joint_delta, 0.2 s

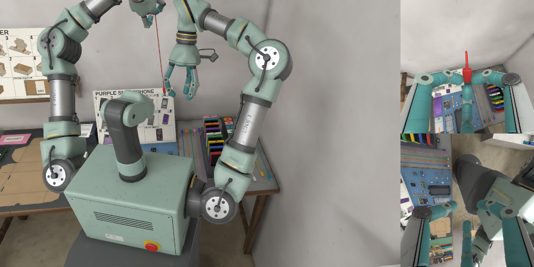R joints 148 17 -108 85 -68 129 26, 322 -52 559, -26 3 -97, -96 12 26, 43, tips 0 -30 146, 26 14 147, -26 14 147. L joints 138 18 -88 65 -131 113 -48, 601 131 697, 76 5 -65, 38 -85 38, 13, tips 0 17 133, 14 -8 133, -10 -6 130. Torso joints 422. Base. Camera -360 -235 1002, 74 13 -66, 19 -98 2

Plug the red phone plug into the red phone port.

R453545470518510442582500t500500500i500500500m500500500 L499496518549534521501487t500497498i497505497m500500500
